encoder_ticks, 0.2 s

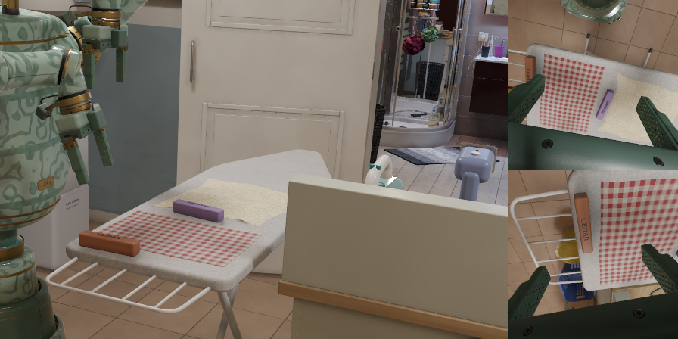R joints 106 47 -95 137 109 -97 111, 383 -139 1047, 28 10 -95, -19 98 5, 110. L joints 147 22 -101 122 162 -91 116, 282 48 1194, 0 0 -100, 0 100 0, 110. Torso joints 345. Base. Camera 1179 -1302 1438, -35 90 -26, 92 38 6
3253,2578,969,3605,3286,944,3307,110,3723,2297,895,3434,3894,1016,3367,110,345,0,0,2048

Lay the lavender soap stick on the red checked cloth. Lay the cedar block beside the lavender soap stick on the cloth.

3246,2572,978,3614,3339,887,3394,110,3724,2297,895,3433,3895,1015,3367,110,344,0,0,2048
